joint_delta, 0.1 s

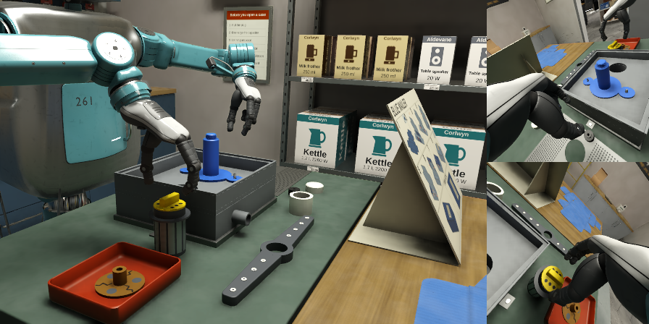R joints 92 53 -86 121 -129 77 -109, 516 -200 131, 0 0 -100, 100 1 0, 68, tips 15 5 124, 23 88 126, 6 88 125. L joints 74 68 -65 127 79 -55 37, 442 176 157, -13 -30 -94, -89 46 -2, 32, tips 15 -14 124, 15 -78 125, 6 -44 74. Torso joints 270. Base. Camera 932 -725 348, -45 85 -26, 88 47 3

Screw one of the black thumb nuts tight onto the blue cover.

R500500500500500501500500t500500500i500500500m500500500 L447549499487529578512496t500497500i500504500m500500501 B500500500
